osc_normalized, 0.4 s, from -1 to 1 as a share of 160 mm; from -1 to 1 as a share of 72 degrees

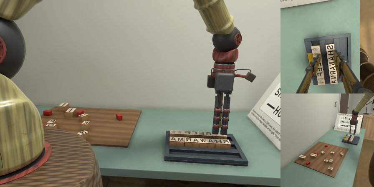R 331 -562 85, 0 1 -100, -94 34 0, 44. Base. Camera -393 -195 386, 96 -14 -25, -14 -99 0

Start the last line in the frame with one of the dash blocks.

[0.442, 0.554, 0.022, -0.001, -0.001, -0.184, 0.33, 0.000, 0.000, 0.000]
